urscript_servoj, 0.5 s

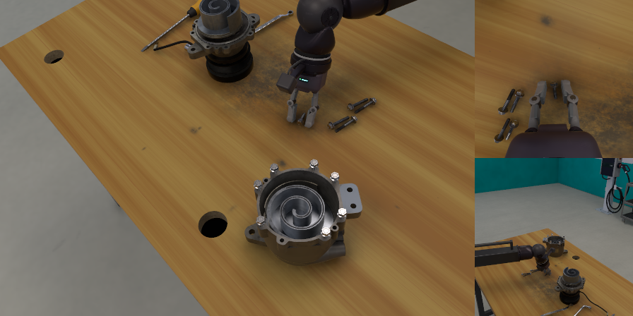R joints -72 223 249 16 -72 138, 322 977 14, -14 38 -91, 93 36 0, 23. Torso joints 453. Camera -48 1348 628, 51 -30 -81, -65 -75 -13
servoj([-1.2498, 0.223, 0.249, 0.2715, -1.2516, 2.4111])
rq_move(170)
set_torso([0.453])

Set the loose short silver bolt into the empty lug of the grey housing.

servoj([-1.2500, 0.223, 0.249, 0.2711, -1.2527, 2.4120])
rq_move(169)
set_torso([0.492])
